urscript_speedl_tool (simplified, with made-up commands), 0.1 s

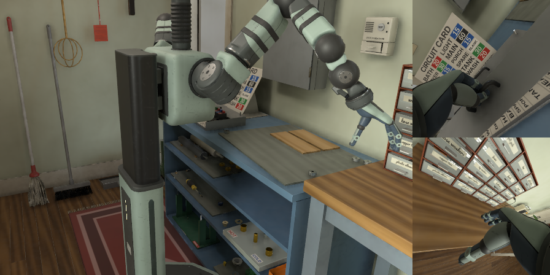R 432 318 858, 0 100 0, 98 0 -19, 81, tips 13 -10 103, 18 89 104, 3 90 105, -11 90 102. L -42 429 1893, 0 100 0, -87 0 -49, 0, tips 13 -39 103, 18 -42 105, 4 -40 102, -10 -37 101. Base. Camera 566, 0 33 94, 100 -1 0

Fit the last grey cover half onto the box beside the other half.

right: speedl(in_tool([0.000, 0.000, 0.000, 0.00, 0.00, 0.00]), a=5)
right: rq_move(0)
right: set_thumb([0.000, 0.000, 0.000])
right: set_index([0.000, 0.000, 0.000])
right: set_middle([0.000, 0.000, 0.000])
right: set_ring([0.000, 0.000, 0.000])
left: speedl(in_tool([-0.044, 0.012, 0.012, -0.01, 0.01, 0.13]), a=5)
left: rq_move(255)
left: set_thumb([0.000, 0.000, 0.000])
left: set_index([0.000, 0.000, 0.000])
left: set_middle([0.000, 0.000, 0.000])
left: set_ring([0.000, 0.000, 0.000])
set_base([0.000, 0.000, 0.00])
